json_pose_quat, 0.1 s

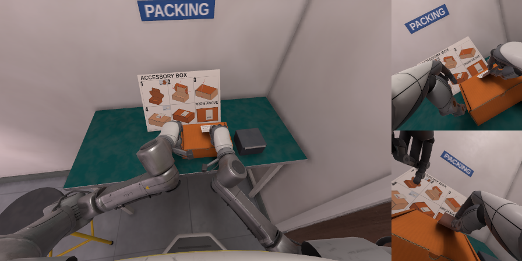R 567 -98 134, 73 12 -67, 68 -2 73, 0, tips 18 48 133, 18 58 135, 7 48 68, -11 46 60. L 515 36 170, 34 -19 -92, -94 2 -35, 39, tips 12 -13 134, 16 -89 135, 7 -47 80, -11 -44 71. Base. Head -3 50. Camera 131 -4 674, 64 -3 -77, -5 -100 0
{"right": {"position": [0.567, -0.098, 0.134], "rotation": [0.242, 0.637, 0.656, 0.325], "gripper": 0.000, "thumb": [0.018, 0.048, 0.133], "index": [0.018, 0.058, 0.135], "middle": [0.007, 0.048, 0.068], "ring": [-0.011, 0.046, 0.060]}, "left": {"position": [0.515, 0.036, 0.170], "rotation": [0.059, -0.676, 0.710, -0.188], "gripper": 0.039, "thumb": [0.012, -0.013, 0.134], "index": [0.016, -0.089, 0.135], "middle": [0.007, -0.047, 0.080], "ring": [-0.011, -0.044, 0.071]}, "base": [0.000, 0.000, 0.000], "head": [-0.051, 0.872]}

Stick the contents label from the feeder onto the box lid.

{"right": {"position": [0.560, -0.099, 0.119], "rotation": [0.235, 0.641, 0.659, 0.315], "thumb": [0.024, 0.065, 0.126], "index": [0.021, 0.038, 0.126], "ring": [-0.011, 0.045, 0.060]}, "head": [-0.054, 0.873]}
